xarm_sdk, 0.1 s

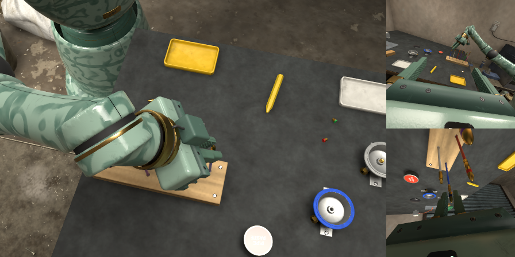R 735 -109 141, 16 57 -81, -96 28 0, 14. L 455 259 240, 67 -74 -10, -74 -67 6, 110. Camera 861 -238 627, -32 24 -92, 60 80 0
right.set_servo_cartesian([734.9, -109.4, 140.6, 179.9, 36.1, -106.2])
right.set_gripper_position(108)
left.set_servo_cartesian([455.0, 258.9, 240.5, 147.9, -83.2, -15.6])
left.set_gripper_position(850)

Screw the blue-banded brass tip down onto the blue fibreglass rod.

right.set_servo_cartesian([734.0, -109.1, 141.5, 180.6, 36.0, -123.7])
right.set_gripper_position(89)
left.set_servo_cartesian([454.8, 259.0, 240.5, 147.9, -83.2, -15.6])
